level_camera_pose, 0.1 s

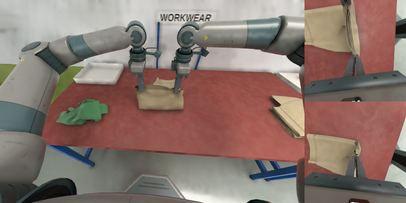R 130 362 420, 0 100 0, -7 0 -100, 6. L -59 363 433, 0 100 0, -7 0 -100, 6. Base. Head 5 47. Camera 521, 0 73 68, 100 0 0
R532590355500600500493500400006 L485591358500600500493500400006 B500500500 E500500

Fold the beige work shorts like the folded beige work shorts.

R533590363500600497493497400007 L486590366500600497493497400007
